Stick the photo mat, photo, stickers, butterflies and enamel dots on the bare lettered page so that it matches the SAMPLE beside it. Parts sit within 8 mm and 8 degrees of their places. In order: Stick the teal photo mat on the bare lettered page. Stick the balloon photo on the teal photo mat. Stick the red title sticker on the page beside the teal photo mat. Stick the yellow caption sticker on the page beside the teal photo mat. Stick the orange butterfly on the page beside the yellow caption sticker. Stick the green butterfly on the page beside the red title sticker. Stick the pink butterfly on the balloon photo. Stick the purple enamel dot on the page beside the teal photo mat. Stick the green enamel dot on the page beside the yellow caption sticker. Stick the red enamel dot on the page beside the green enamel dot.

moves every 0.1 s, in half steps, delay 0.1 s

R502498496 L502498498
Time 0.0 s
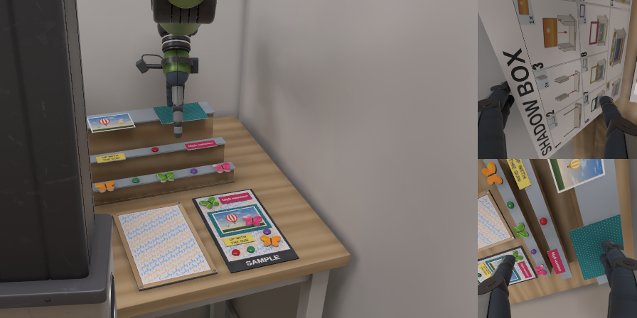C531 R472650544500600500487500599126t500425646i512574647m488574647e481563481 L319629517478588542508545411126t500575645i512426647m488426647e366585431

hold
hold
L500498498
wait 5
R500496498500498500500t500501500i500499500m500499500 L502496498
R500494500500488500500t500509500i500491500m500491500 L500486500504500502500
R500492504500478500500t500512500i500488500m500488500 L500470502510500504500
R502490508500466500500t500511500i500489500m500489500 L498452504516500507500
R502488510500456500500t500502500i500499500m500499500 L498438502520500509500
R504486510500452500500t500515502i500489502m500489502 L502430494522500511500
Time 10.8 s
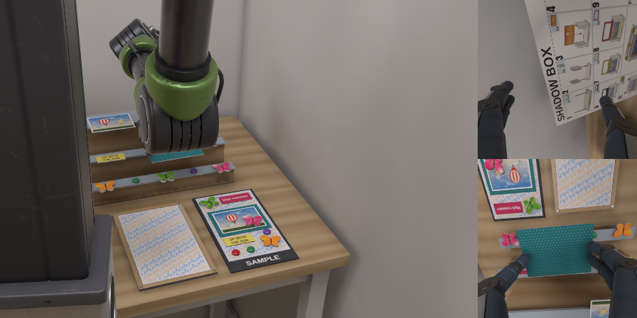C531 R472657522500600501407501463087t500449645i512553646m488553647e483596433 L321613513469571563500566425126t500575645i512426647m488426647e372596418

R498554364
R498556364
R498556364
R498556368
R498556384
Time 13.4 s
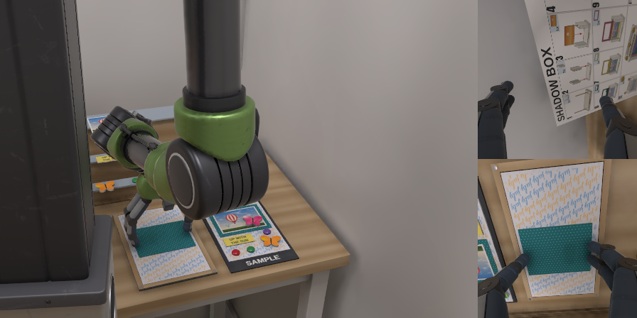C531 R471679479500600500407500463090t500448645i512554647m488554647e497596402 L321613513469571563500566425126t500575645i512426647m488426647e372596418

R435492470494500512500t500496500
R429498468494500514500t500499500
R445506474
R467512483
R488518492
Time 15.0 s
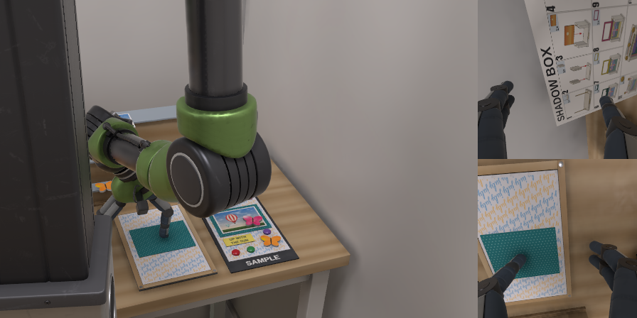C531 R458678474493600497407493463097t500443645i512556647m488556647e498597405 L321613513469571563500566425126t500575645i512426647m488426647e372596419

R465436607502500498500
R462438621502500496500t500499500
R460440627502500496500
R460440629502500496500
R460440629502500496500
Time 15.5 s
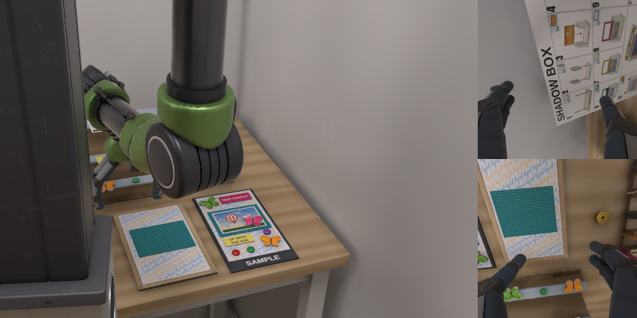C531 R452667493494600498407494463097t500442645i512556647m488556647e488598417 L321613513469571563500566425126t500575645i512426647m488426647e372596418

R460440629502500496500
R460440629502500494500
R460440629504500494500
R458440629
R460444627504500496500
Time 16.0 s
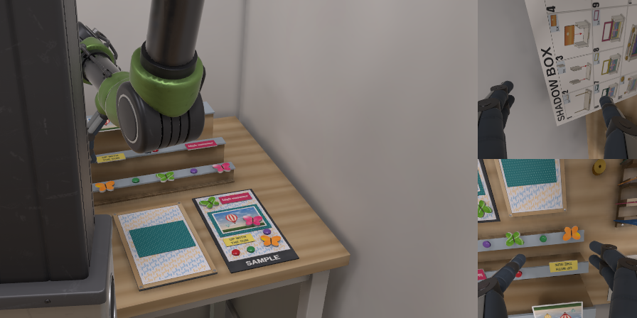C531 R444656518498600498407497463097t500442645i512556647m488556647e475594439 L321613513469571563500567425126t500575645i512426647m488426647e372596418

R462454621
R468468611502500496500
R475490585
R484508555
R493514528
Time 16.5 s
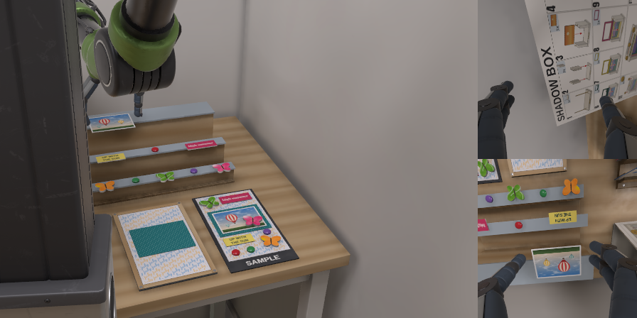C531 R437648541500600499407500463097t500442645i512556647m488556647e464582460 L321613513469571563500566425126t500575645i512426647m488426647e372596418

hold
hold
hold
hold
hold
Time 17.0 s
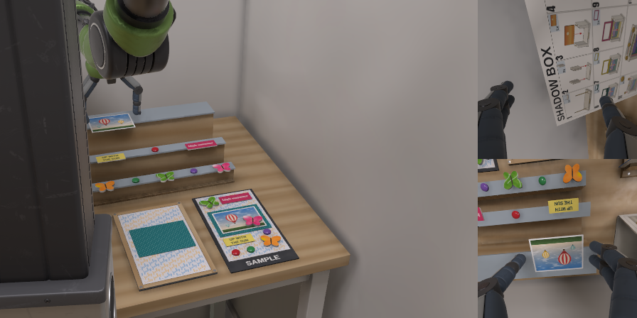C531 R436650545500600500407500463097t500442645i512556647m488556647e462579464 L321613513469571563500567425126t500575645i512426647m488426647e372596418

R498508508t500502500
R497518516t500506500i500496500m500497500
R497526516t500504500i500497500
R498526510t500504500i500497500
R502520502t500509500i500493500m500492500
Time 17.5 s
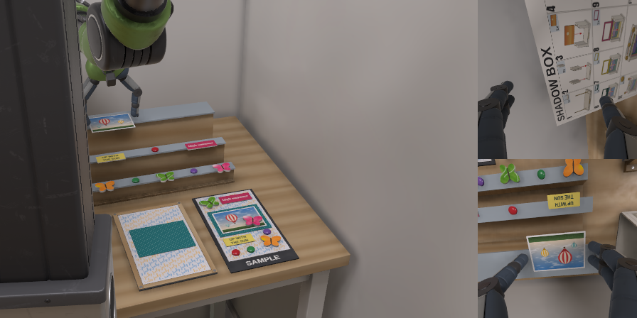C531 R435653547501600500407500463091t500446645i512554647m488554647e460577466 L321613513469571563500567425126t500575645i512426647m488426647e372596418

Rt500500501i500499500m500498500
Rt500498500
Rm500501500
hold
hold
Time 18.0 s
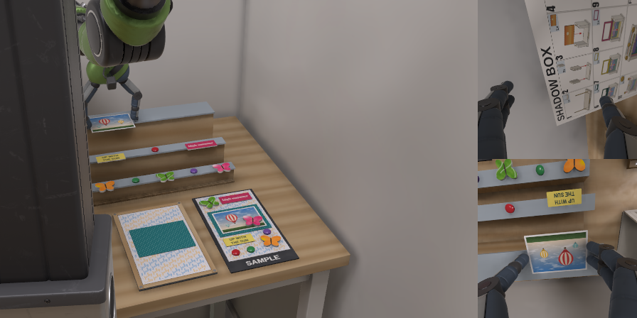C531 R435654547500600500407500463088t500447646i512552647m488552647e460576468 L321613513469571563500567425126t500575645i512426647m488426647e372596418

Rt500504500i500496500m500496500
R502504496t500505500i500495500m500495500
Rt500505500
R502504498t500505500i500494500m500494500
Rt500505499
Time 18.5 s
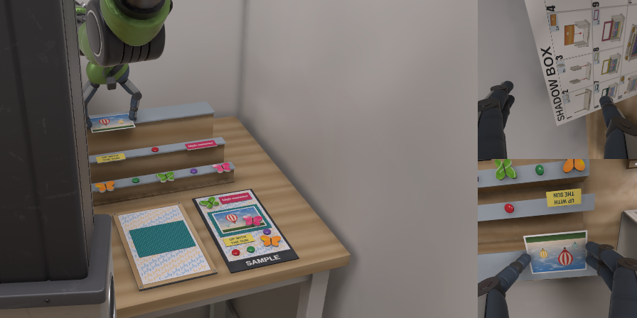C531 R435655547500600500407500463083t500451645i512550646m488551646e460576468 L321613513469571563500567425126t500575645i512426647m488426647e372596418

Rt500505498i500494500m500494500
Ri500494499m500494499
R504502496t500504500i500497501m500497501
R504496496t500509499i500492501m500492501
R504488496t500514496i500489501m500489501
R504480496t500514496i500488500m500488500
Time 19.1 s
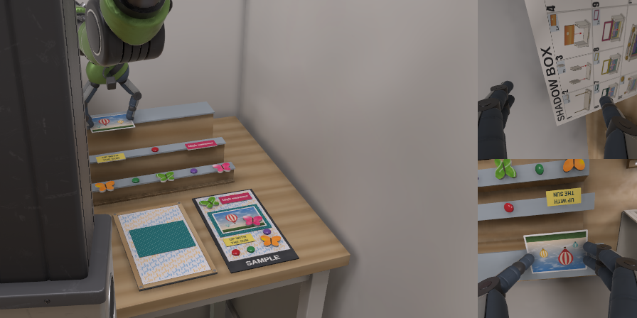C531 R435655547500600500407500463074t500456644i512547646m488547646e460576468 L321613513469571563500567425126t500575645i512426647m488426647e372596418

R502472496t500494501i500500498m500500498
R502472496
R502478496
hold
hold
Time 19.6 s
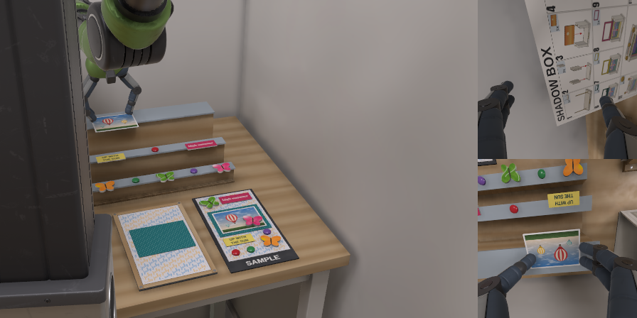C531 R435651547500600500407500463066t500458644i512541645m488541645e460577467 L321613513469571563500567425126t500575645i512426647m488426647e372596418

hold
hold
R512496490t500491502i500509502m500509502
R521494483t500490502i500510502m500510502
R521496483
Rt500496500
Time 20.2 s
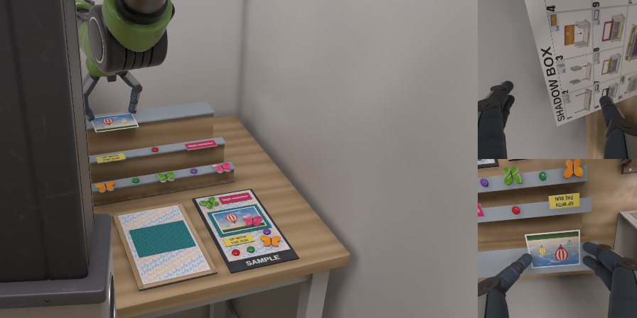C531 R436650546500600500407500463081t500450645i512548646m488549646e461578465 L321613513469571563500566425126t500575645i512426647m488426647e372596418

R508498494
hold
hold
hold
hold
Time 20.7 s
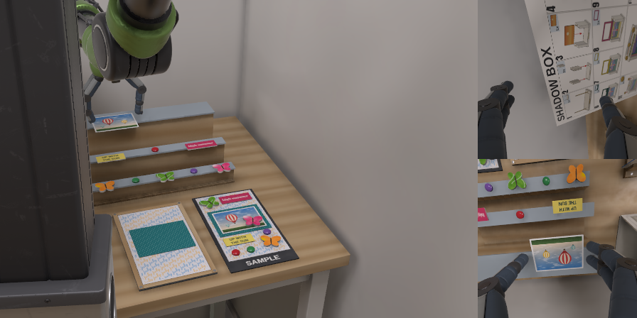C531 R438650545500600500407500463088t500446646i512552647m488552647e463580464 L321613513469571563500566425126t500575645i512426647m488426647e372596418

hold
hold
R502496498
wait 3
R498510508
R497520516
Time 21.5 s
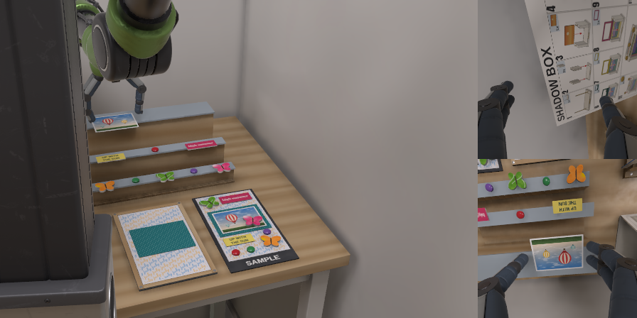C531 R438649545500600500407500463088t500446646i512552647m488552647e463580464 L321613513469571563500567425126t500575645i512426647m488426647e372596418

R495530518
R498530512
R500522504502500502500
hold
hold
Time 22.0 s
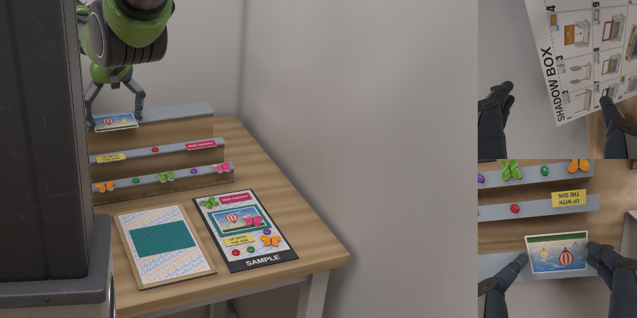C531 R437654548500600500407500463089t500446646i512552647m488552647e461577468 L321613513469571563500566425126t500575645i512426647m488426647e372596418

hold
Ri500501500
Rm500501500
Rt500504500i500496500m500496500
R502502498t500510498i500495500m500495500
Rt500505500
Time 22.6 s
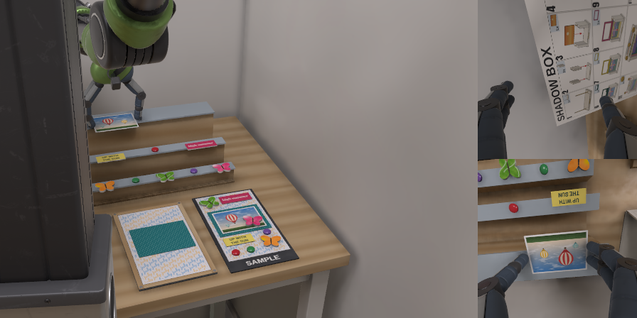C531 R437655548499600500407499463086t500448645i512552646m488551646e461577467 L321613513469571563500567425126t500575645i512426647m488426647e372596418

R502502498t500506499i500494500m500495500
Rt500503499i500494500m500494500
Ri500494500
Ri500494498m500494498
Rt500505499i500496500m500496500
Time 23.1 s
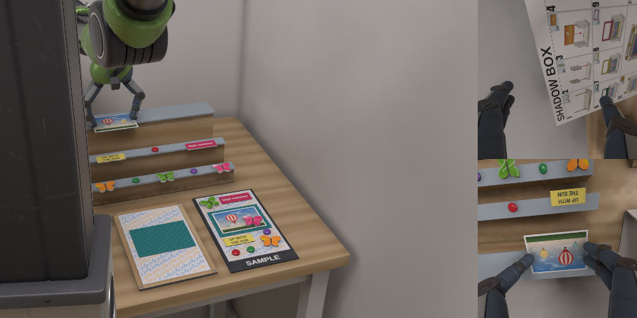C531 R437655548499600500407499463074t500456644i512547646m488547646e461577467 L321613513469571563500567425126t500575645i512426647m488426647e372596418

Rt500511499i500493501m500493501
R504492498t500514498i500492501m500492501
R502486496t500511499i500493501m500493501
R502476496t500511499i500491500m500492500
R500468498t500513498i500488500m500488500
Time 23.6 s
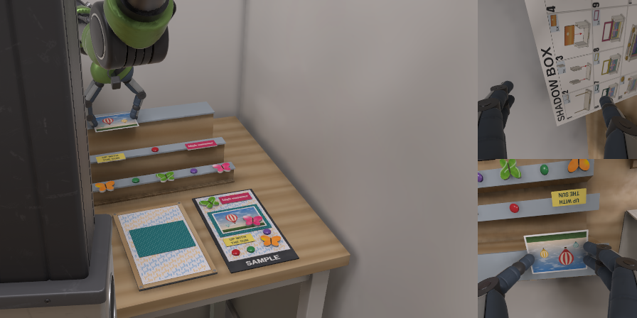C531 R437654548500600500407500463074t500457643i512547646m488547647e461577467 L321613513469571563500566425126t500575645i512426647m488426647e372596418

R502470498t500514498
R502478496i500487499
R502486498m500487499
hold
R502496498
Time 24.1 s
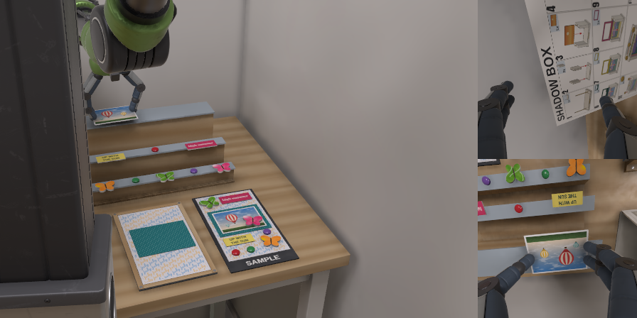C531 R437650548500600500407500463073t500457643i512547647m488547647e462578466 L321613513469571563500567425126t500575645i512426647m488426647e372596418

hold
hold
hold
R511498478
R522500453
R539504419
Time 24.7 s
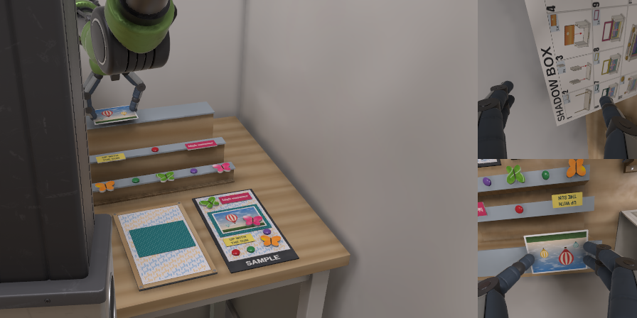C531 R438649547500600500407500463073t500457643i512547646m488547647e462578466 L321613513469571563500566425126t500575645i512426647m488426647e372596418

R552510392
R562520376
R564530370
R564542370
R562550372
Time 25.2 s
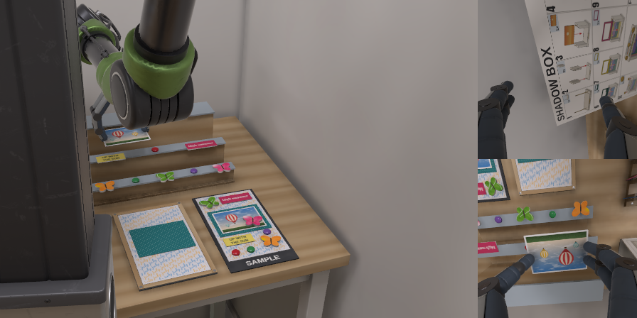C531 R447653527500600501407500463073t500457643i512547646m488547647e472591446 L321613512469571563500567425126t500575645i512426647m488426647e372596418

R562556372
R562558374
R562560374498502500500
R562560374
R562560374
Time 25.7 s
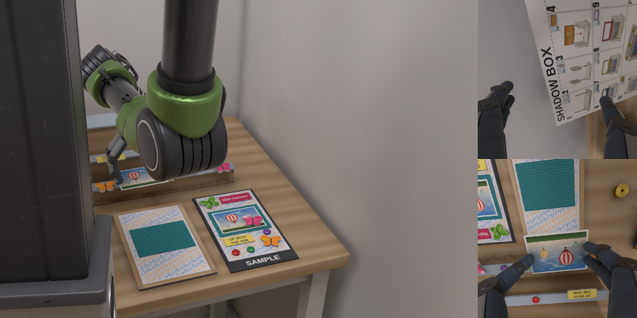C531 R459664503500600500407500463073t500457643i512547646m488547647e485597423 L321613513469571563500567425126t500575645i512426647m488426647e372596418

R560560376
R552562390
R543560409
R528556439
R517548465
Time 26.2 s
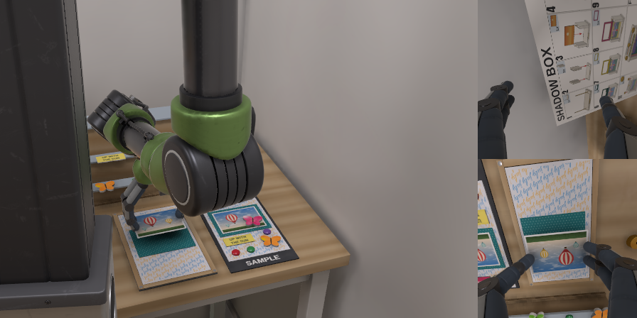C531 R469675481500600500407500464073t500457643i512547646m488547647e496597405 L321613513469571563500567425126t500575645i512426647m488426647e372596418

R508532486
hold
hold
hold
hold
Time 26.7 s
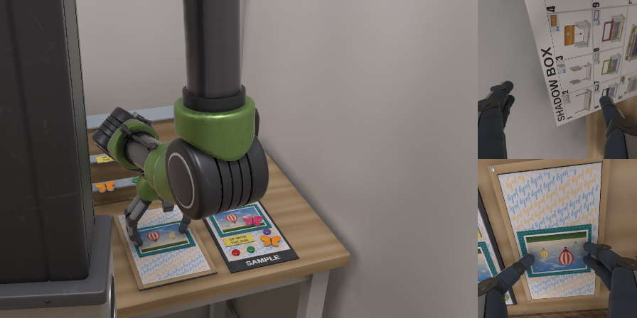C531 R471680479499600500407499464073t500457643i512547646m488547646e497596403 L321613513469571563500566425126t500575645i512426647m488426647e372596418

Rt500511499i500491500m500491500
R500496500t500504500i500497500m500497500
R500486500t500499501i500501500m500501500
R498478498t500497502i500502500m500502500
R480478489500500504500t500496502i500504500m500504500
R459484479498500508500t500494502i500503500m500503500
R441492474496500512500i500501500m500501500
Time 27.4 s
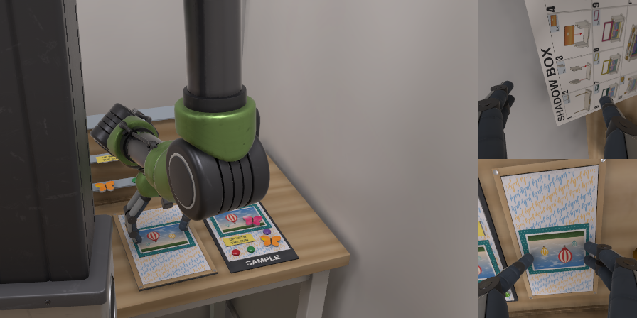C531 R470678479499600500407499464078t500454645i512549647m488549647e497596402 L321613513469571563500566425126t500575645i512426647m488426647e372596418

R437498472494500514500t500497500
R451506480
R472512487
R488518494
R498518496
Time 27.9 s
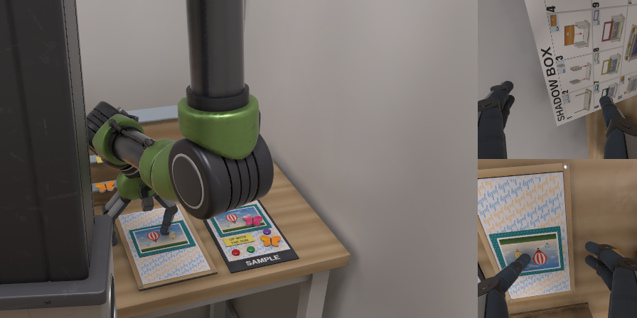C531 R460678475493600498407492464083t500449645i512550647m488550647e498597404 L321613513469571563500566425126t500575645i512426647m488426647e372596418

R500514498
hold
hold
R502506498t500500501
R502498498
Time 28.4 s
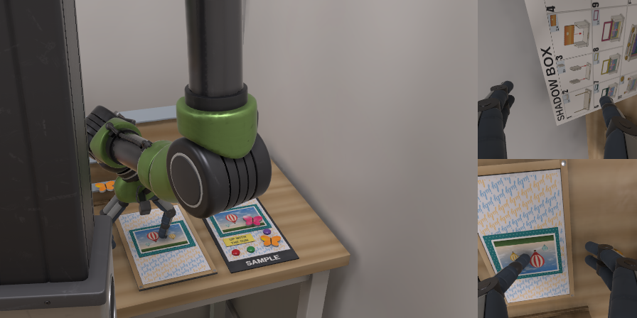C531 R460679474493600498407493464084t500449645i512550647m488550647e498597405 L321613512469571563500567425126t500575645i512426647m488426647e372596418

R502488498
R502476498
R502468498
R502472496
hold
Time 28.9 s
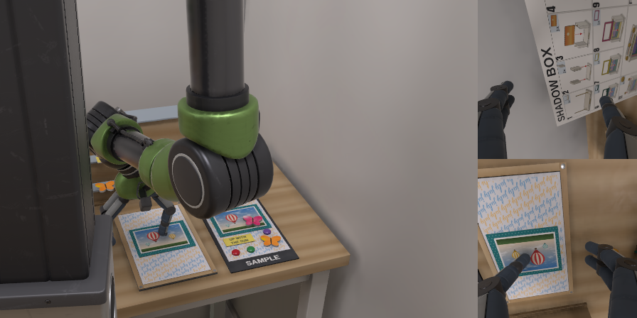C531 R460677474492600497407492464084t500449646i512550647m488550647e498597404 L321613513469571563500566425126t500575645i512426647m488426647e372596419

hold
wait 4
R500498500
hold
R500500500
R500500500
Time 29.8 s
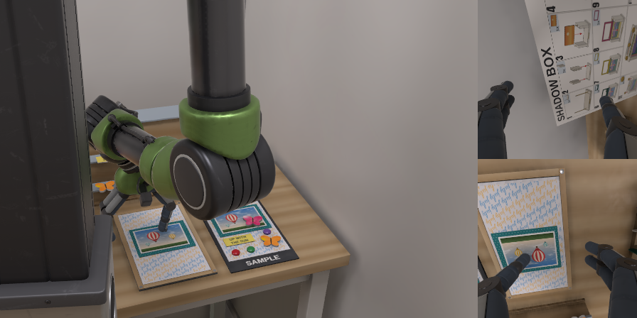C531 R460675474492600497407492464084t500449646i512550647m488550647e499596403 L321613513469571563500567425126t500575645i512426647m488426647e372596418

hold
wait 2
R511494518t500503500i500496500m500496500
R519486541t500511493i500489493m500489493
R534478575502500498500t500503500i500497500m500497500
R545470601502500496500t500502501i500498500m500498500
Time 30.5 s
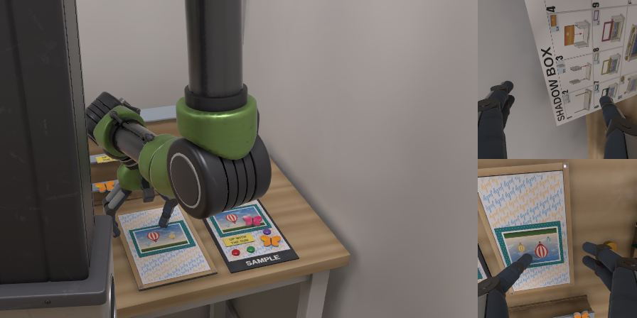C531 R461674478492600497407491464070t500456643i512543644m488543644e498597404 L321613513469571563500567425126t500575645i512426647m488426647e372596418

R554466618t500503498i500499500m500499500
R558462628502500494500t500509498i500492498m500492498
R560460632t500503496i500496496m500496496
R560460632504500494500t500502500i500498500m500498500
R562460632504498494500t500505499i500496499m500496499
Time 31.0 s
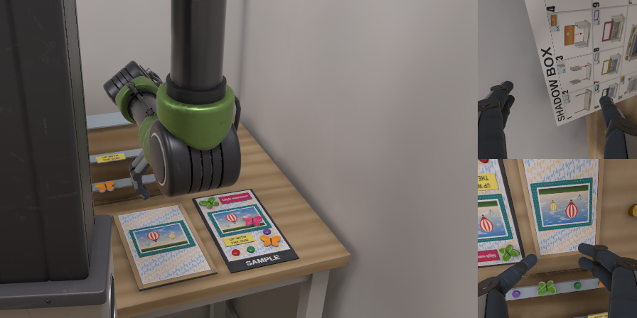C531 R471668501494600498407494464061t500460642i512539642m488539642e490598415 L321613513469571563500567425126t500575645i512426647m488426647e372596418

R562460632504498494500t500501500i500500499m500500499
R562460632504498494500t500504499i500496499m500496499
R560462630504500494500t500507498i500495499m500495499
R554468622t500509498i500493499m500493499
R546478611502500494500t500496500i500502500m500502500
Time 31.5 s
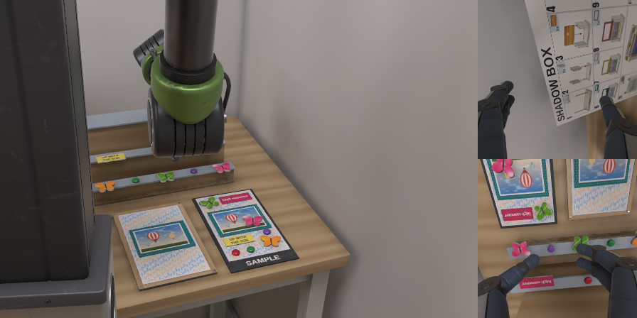C531 R482661527498600499407498463051t500467640i512534642m488534642e485596434 L321613513469571563500567425126t500575645i512426647m488426647e372596418

R531496585t500498499i500501499m500501499
R516512558t500493500i500506500m500506500
R505516530t500501499i500500499m500500499
Rt500495499i500504499m500504499
hold
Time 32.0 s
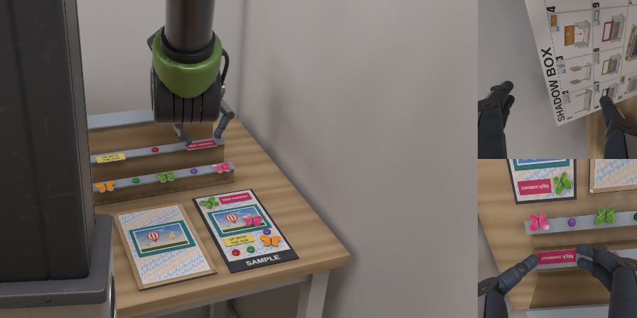C531 R487661541500600500407500463054t500464640i512536641m488536641e484591450 L321613513469571563500566425126t500575645i512426647m488426647e372596418

hold
hold
R498506506
R496516514
R495522516
R496526514
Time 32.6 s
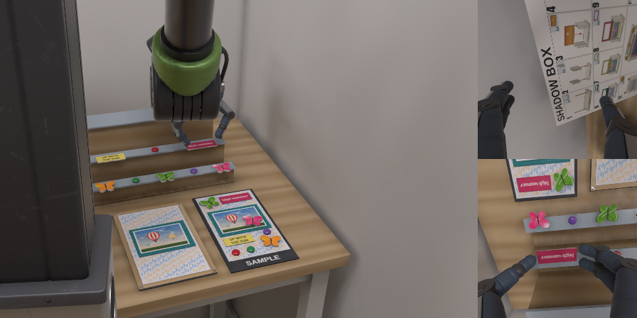C531 R487662542500600500407500463062t500460639i512539640m488539640e484590451 L321613513469571563500567425126t500575645i512426647m488426647e372596418

R498524508
R500522502
hold
hold
R500506498
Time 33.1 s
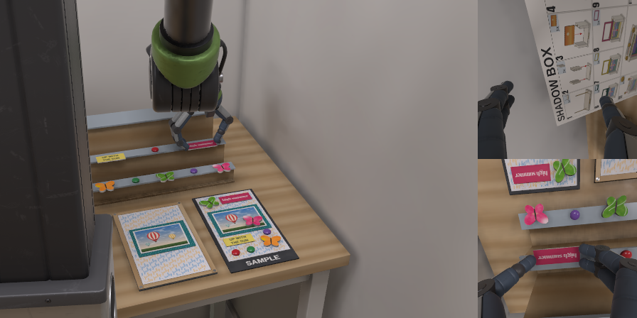C531 R486666544500600500407500463062t500460639i512539640m488539640e483589455 L321613513469571563500567425126t500575645i512426647m488426647e372596418

hold
hold
R500508498t500504494i500496494m500496494
R500510498t500505493i500495493m500495493
R502510498t500505493i500495493m500495493
R502504498t500502501i500499501m500499501
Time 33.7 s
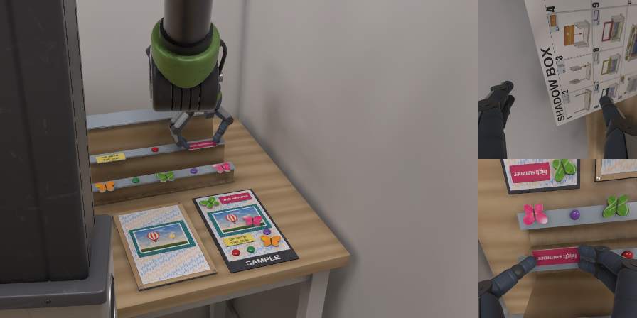C531 R486667544500600500407500463056t500463634i512536636m488536635e483589455 L321613513469571563500566425126t500575645i512426647m488426647e372596418

Rt500503502i500497502m500497502
Rt500506502i500495502m500495502
Rm500494500
Rt500507498i500494499m500494498
Rm500493498
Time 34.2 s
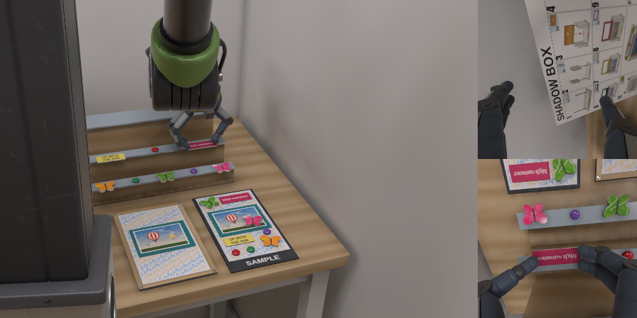C531 R486667544500600500407500463054t500465635i512536636m488536636e483589455 L321613512469571563500567425126t500575645i512426647m488426647e372596418

R502502498
R502496498
R502486498
R502476498
R502466496
R502470496
R500476496
